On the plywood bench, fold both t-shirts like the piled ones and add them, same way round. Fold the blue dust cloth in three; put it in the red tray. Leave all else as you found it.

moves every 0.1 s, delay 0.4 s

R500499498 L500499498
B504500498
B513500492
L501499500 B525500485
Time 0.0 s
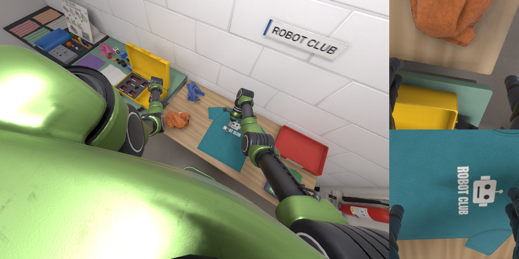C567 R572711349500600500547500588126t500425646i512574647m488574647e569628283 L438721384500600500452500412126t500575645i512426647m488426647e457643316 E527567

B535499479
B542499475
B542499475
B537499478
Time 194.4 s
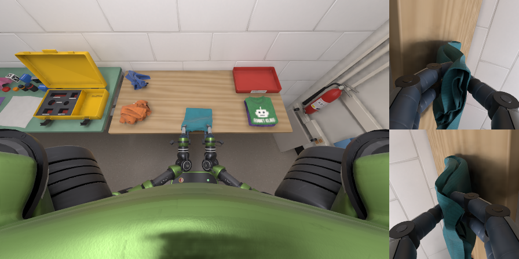C566 R528692336496534594490594466000t500489646i512504647m488505648e582651223 L493692337507534594492406534001t500511647i512494647m488492647e429652231 E500566

R500468519485500501500 L499468519485500499500
R500466520484499501500 L500466520484500499500
R499466521484499501500 L500466520484500499500
R499466521484499501500 L500466521484501499500
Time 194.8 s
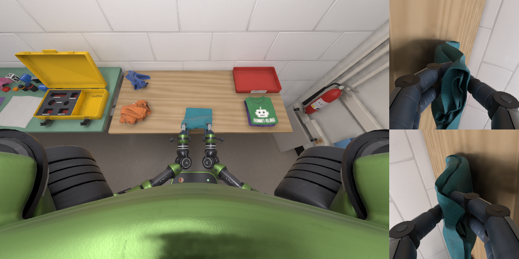C566 R528688339496541591490590458000t500489646i512504647m488505648e582650222 L493688340507541591491409541001t500511647i512494647m488492647e428651230 E500566

R499466521484499501500 L500467522484501498500
R499466522484499501500 L500467522484501498500
R499468523484499501500 L500468523484501498500
R499469524484499501500 L500468524484501499500
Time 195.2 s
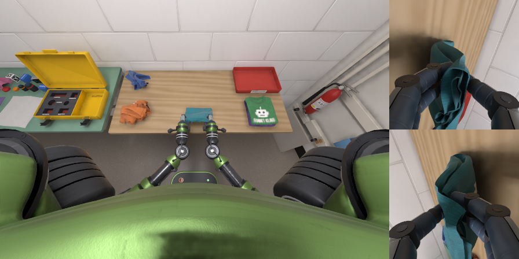C566 R528678346495558582489581442000t500489646i512504647m488505648e579650220 L492678346507557582490419557001t500511646i512493647m488492647e431652228 E500566

R499470525484499501500 L500469525484501499500
R499470524484499501500 L500469524483501499500
R499470523483499501500 L500470523483501499500
R499469521483499501500 L501469521483501499500
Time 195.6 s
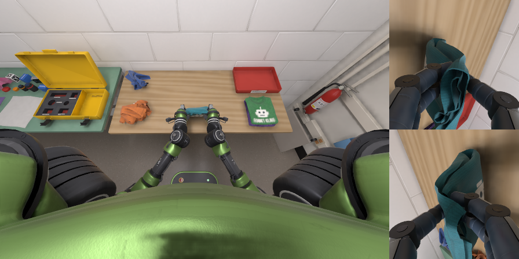C566 R528667354493573568488567427000t500490646i512504647m488506648e569654228 L492667355509572568489432573001t500511646i512493647m488492647e441654234 E500566

R499469518483499501500 L500469518484501499500
R499468515483498501500 L500469515484501499500
R499468513484498501500 L500468512484501499500
R500468511484498501500 L500468510484501499500
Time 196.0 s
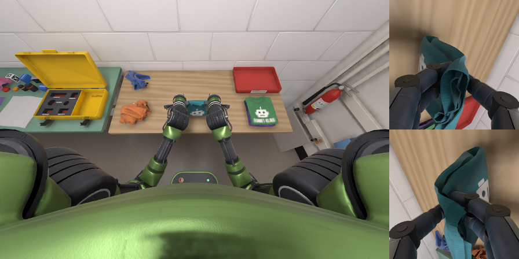C566 R528658361492583555487554417000t500490646i512504647m488506648e563656240 L493658361510583555489446583001t500511646i512493647m488492647e448656245 E500566

R500473508486499500500 L500472508486501499500
R500479505489499500500 L500479505489501499500
R500487502 L500487502
R500493499
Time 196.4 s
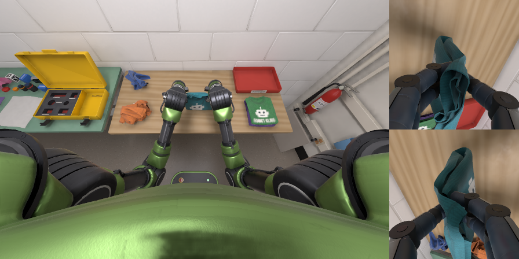C566 R528649366489592539488538408000t500490646i512504647m488506648e555654259 L493649366511591539490462592001t500511646i512493647m488492648e457654262 E500566

hold
hold
hold
hold
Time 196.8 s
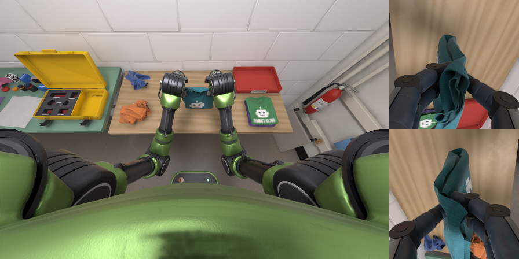C566 R528642367488595528489526404000t500490646i512504647m488506648e552651272 L493642368513595528490473596001t500510646i512493648m488491648e462651274 E500566

hold
hold
R500499499
hold
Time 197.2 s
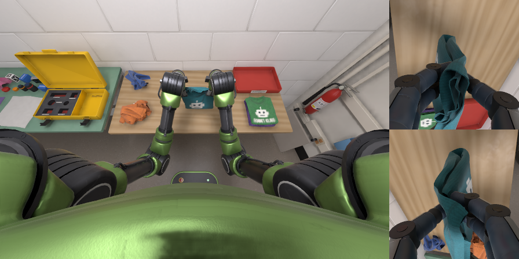C566 R528642367488595527489526404000t500490646i512504647m488506648e551651273 L493642368513595528490473596001t500510646i512493648m488491648e462650275 E500566

hold
B500498500
B501493500
B503485500
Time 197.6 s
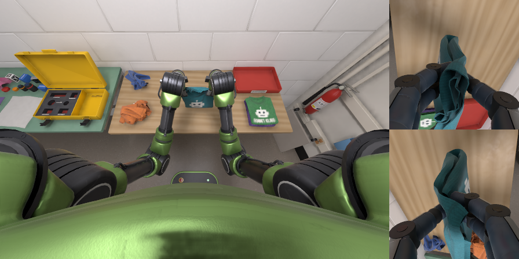C566 R528642367488595527489526404000t500490646i512504647m488506648e551651273 L493642368513595528490473596001t500510646i512493648m488491648e462650275 E500566

B504476500
B505467499
B506459499
B508452499
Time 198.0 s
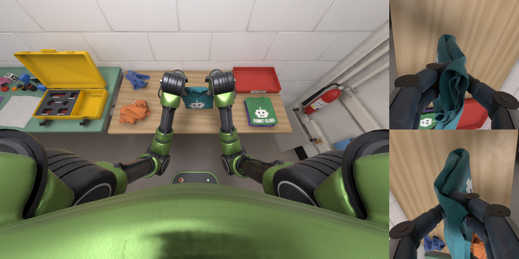C566 R528642367489595528489526404000t500490646i512504647m488506648e552651273 L493642368513595528490473596001t500510646i512493648m488491648e463650275 E500566

B509446500
B509440500
B510436499
B511433499
